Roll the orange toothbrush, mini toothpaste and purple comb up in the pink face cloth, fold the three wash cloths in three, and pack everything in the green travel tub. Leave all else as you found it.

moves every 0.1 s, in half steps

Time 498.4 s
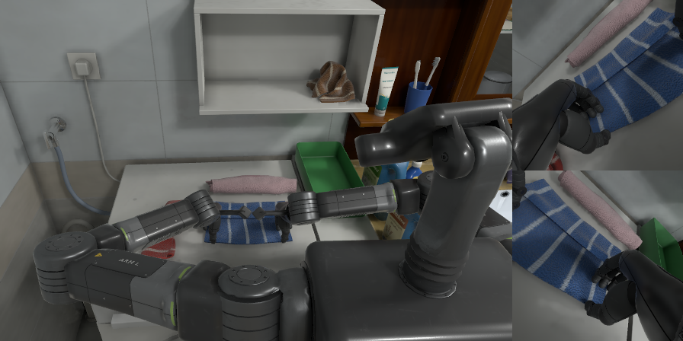C536 R525692446499600505486495599029t515524624i521569625m504569625r488569622l473571609e608632418 L477692443500600505501505400029t515475624i521431625m504431625r488430621l473428609e427628358

Rt500504500i500496500m500495500r500495500l500495500 Lt500495500i500505500m500505500r500505500l500505500
Rr500495500
Rt500504500i500496500m500495500r500494500l500495500 Lt500496500i500505500m500505500r500505500l500505500
Rt500503500i500496500m500495500r500494500l500495500 Lt500496500i500505500m500505500r500505500l500505500
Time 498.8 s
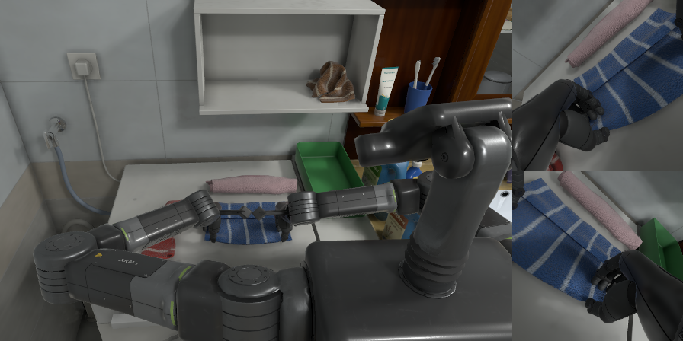C536 R525692446499600505486495599021t515528624i521565625m504563625r488563622l473566609e608632418 L478692444500600505501505400019t515470624i521436625m504437625r488436621l473434609e427628358

Rt500503500i500496500m500495500r500494500 Lt500496500i500505500m500505500r500505500l500505500
Rt500503500i500495500m500495500r500494500l500495500 Lt500496500i500505500m500505500r500505500l500505500
Rt500504500i500495500m500495500r500494500l500495500 Lt500496500i500506500m500505500r500505500l500505500
Ri500495500m500495500r500494500 Lt500495500i500506500m500505500r500505500l500505500
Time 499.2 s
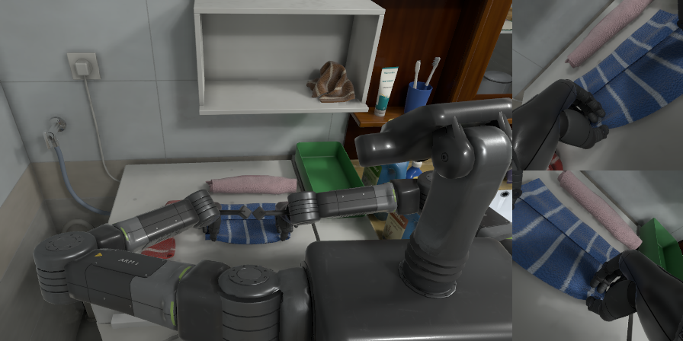C536 R525692446499600505486494599012t516532624i521560625m504558625r488555622l472559609e608632418 L478692444500600505501505400010t515466624i521441626m504442625r488442622l473440609e427628358

Rt500504500i500495500m500495500r500494500l500495500 Li500507499m500505500r500505500l500505500
Rt499504500i500495500m500495500r500494500l500495500 L501502496t500495500i500508499m500505500r500505500l500505500
R503502497t499504500i500494500m500494500r500494500l500495500 Lt499495500i500507499m500505500r500505500l500505500
Rt499505500i500494500m500494500l500495500 Lt499494500i500507499m500506500r500505500l500505500
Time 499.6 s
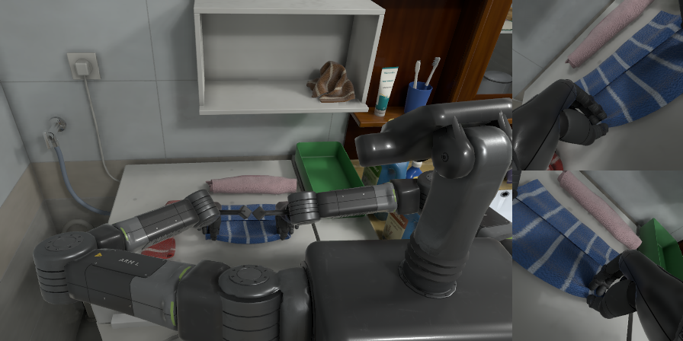C536 R525692446499600506486494599005t515534625i521555626m504553626r487548622l472554609e608632418 L478691444500600506501506400003t516464625i521445627m504446626r488448622l473446609e427628358

Rt500506500i500493499m500494499l500495500 Lt499499499i500503499m500507499r500505500l500505500
Rt500507500i500492498m500493499 Lt499495499i500505499m500503499r500504500l500504500
Rt500505499i500496499m500497499 Lt500486496i499510497m501505497
Rt501513496i499491497m500496498 Lt501477492i499514495m501506496
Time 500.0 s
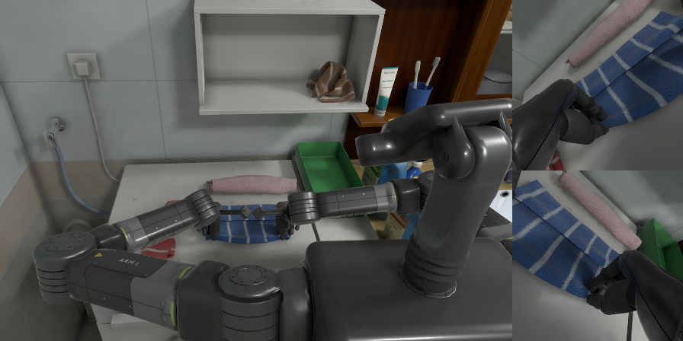C536 R525692446499600505486494599001t515535626i522553626m504549626r488547622l472550609e608632418 L478691444500600506501506400002t516464626i521446627m504448626r488453622l472451609e427628358

Rt502522492i498486495m501494497 Lt502472489i498516493m501508495
Rt502527489i498483493m501492496 Lm500508496
hold
hold
hold
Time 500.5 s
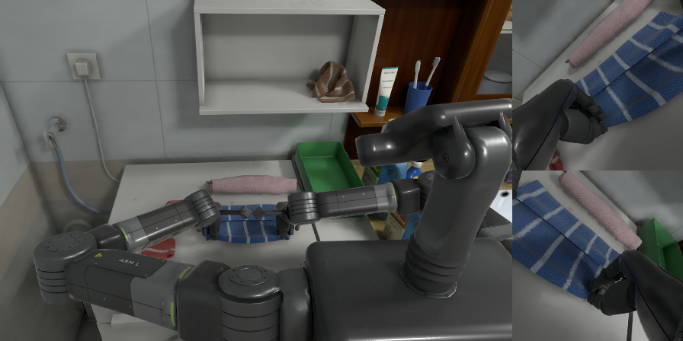C536 R525692446499600505486495599000t515537625i521551626m505549626r488547622l472549609e608632418 L478691443500600506501506400001t515463625i520445627m503448626r488453622l473451609e427628358

Li500517494
hold
hold
hold
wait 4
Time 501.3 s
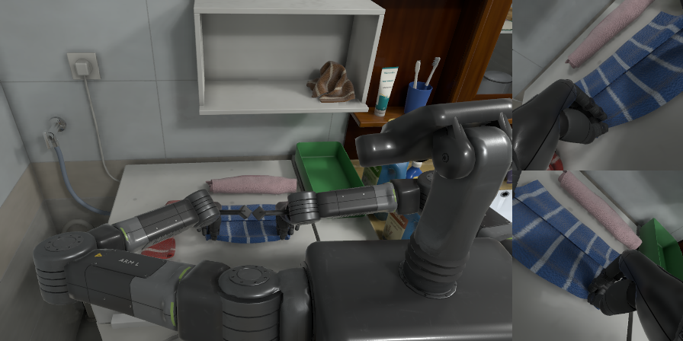C536 R525692446499600505486495599000t515537625i521551626m505549626r488547622l472549609e608632418 L478691443500600506501506400001t515463625i521447627m503448626r488453622l473451609e427628358

R504500501498500499500 L498500499498500501500
R503494503 L500496500496500501500
R505484505496500499500 L499486504494500500500
R504474507492500500500 L498474506492500500500
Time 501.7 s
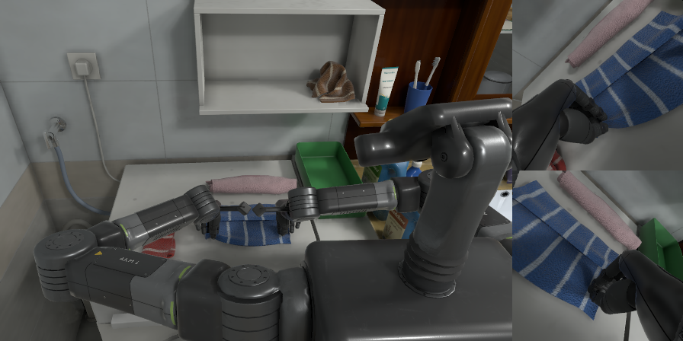C536 R525690447500600503486497599000t514543623i521549625m505547625r488547622l472549609e608631418 L477690444500600502501502400001t515463625i521447626m503448626r488453622l473451609e427628358

R504466509490500499500t503519492 L500464508492500500500m502509496
R503462511490500499500 L501462511490500499500e504480517
R504466517488500499500 L501466519488500499500
R502470525485500500500t503516494i499491496m500498498r500504500l500502500 L500470525485500500500
